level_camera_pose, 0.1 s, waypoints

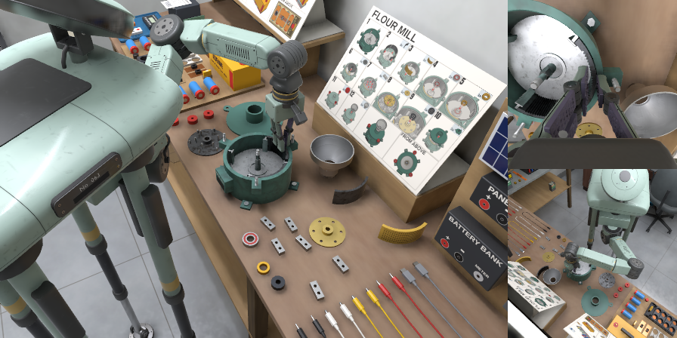R 73 740 830, 0 100 0, 88 0 47, 11. Base. Camera 1651, 0 71 70, 100 0 0
R518685457500600500588500547011 B500500500

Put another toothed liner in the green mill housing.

R518685457500600500589500546018
